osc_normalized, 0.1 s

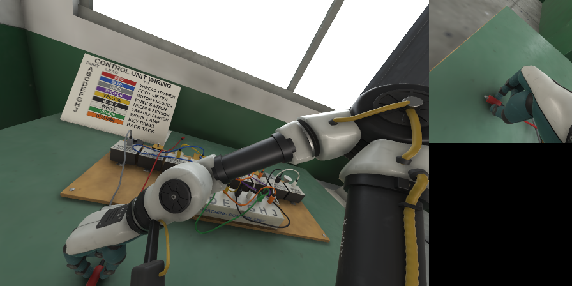R 420 -115 17, -5 5 -100, 70 71 0, 4, tips 16 33 125, 16 59 126, 7 45 64, -10 43 57, -21 41 52. Base. Head -52 10. Camera 267 -77 372, 48 -78 -41, -72 -61 33

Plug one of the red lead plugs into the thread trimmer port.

[0.001, -0.001, 0.017, 0.000, 0.000, 0.000, 0.68, -0.001, -0.043, -0.006, -0.005, 0.046, -0.006, 0.000, 0.000, 0.012, 0.001, -0.004, 0.017, 0.001, -0.010, 0.016, 0.000, 0.000, 0.000, 0.000, 0.000]
